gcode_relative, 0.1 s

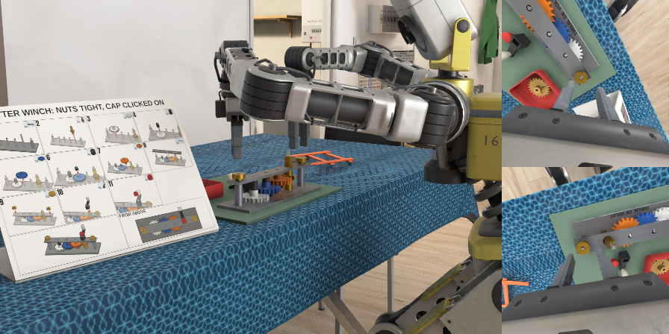R 404 -98 127, 0 0 -100, 22 98 0, 41. L 456 159 139, -1 -1 -100, -48 88 0, 41. Base. Camera -129 1415 367, 40 -90 -19, -92 -40 0

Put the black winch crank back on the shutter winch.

T1 G91 G1 X8.7 Y7.6 Z2.6 A0.1 B0.0 C11.4 S38.4
T2 G91 G1 X-2.4 Y16.3 Z10.1 A0.2 B-0.4 C-0.1 S40.8
